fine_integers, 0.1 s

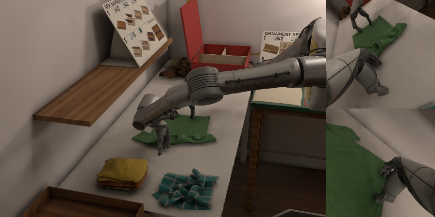R 673 -177 17, 3 0 -100, 100 2 3, 66, tips 12 10 134, 25 92 135, 6 92 135, -11 92 132. L 667 166 39, -10 25 -96, -7 96 26, 75, tips 11 -6 134, 25 -96 135, 7 -97 135, -11 -97 132. Base. Camera 240 1415 888, 29 -85 -45, -95 -30 -4
67292,-17730,1731,21806,22357,322,6614,1191,974,13372,2493,9215,13516,634,9201,13503,-1140,9246,13161,66709,16638,3925,1329,-30194,-3883,7451,1122,-560,13390,2526,-9588,13541,672,-9672,13514,-1144,-9736,13180,0,0,0

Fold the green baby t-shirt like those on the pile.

66986,-19377,1533,21798,22206,398,6671,1170,982,13391,2489,9232,13516,628,9180,13503,-1137,9262,13162,66730,16639,3896,1357,-30206,-3877,7427,1076,-501,13387,2522,-9596,13541,598,-9603,13514,-1140,-9754,13179,4,13,2
